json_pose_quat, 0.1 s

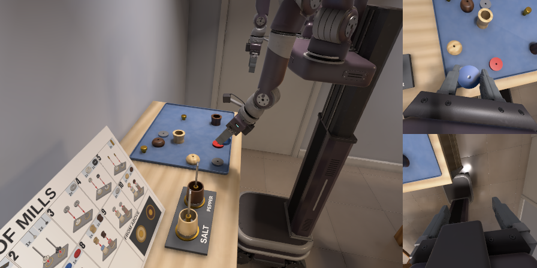R 265 -212 1064, 0 0 -100, 0 -100 0, 94. L 353 332 957, 50 -19 -84, -35 -94 1, 44. Base. Camera 347 1103 1431, 9 -85 -52, -98 -16 8
{"right": {"position": [0.265, -0.212, 1.064], "rotation": [0.002, -1.000, -0.001, 0.001], "gripper": 0.094}, "left": {"position": [0.353, 0.332, 0.957], "rotation": [0.052, 0.946, -0.169, 0.274], "gripper": 0.044}, "base": [0.000, 0.000, 0.000]}

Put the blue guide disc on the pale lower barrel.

{"right": {"position": [0.266, -0.212, 1.064]}, "left": {"position": [0.348, 0.388, 0.972], "rotation": [0.029, 0.955, -0.094, 0.279], "gripper": 0.034}}
